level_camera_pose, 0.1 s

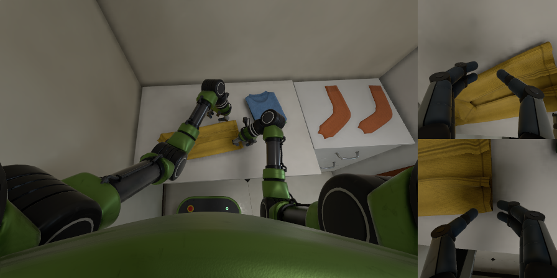R 169 831 343, -6 100 4, 98 5 21, 32, tips 0 -25 146, 12 24 147, -12 24 147. L 37 808 483, -19 97 16, 88 24 -41, 32, tips 0 25 145, 12 -24 146, -12 -24 147. Base. Camera 1657, 0 92 40, 100 0 0
R542708336494600504598505521032t500500500i500500500m500500500 L509702371481597516588524459032t500500500i500500500m500500500 B500500500

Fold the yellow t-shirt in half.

R542708336494600504598505521033t500499500 L516704370482598509595520478032i500501500
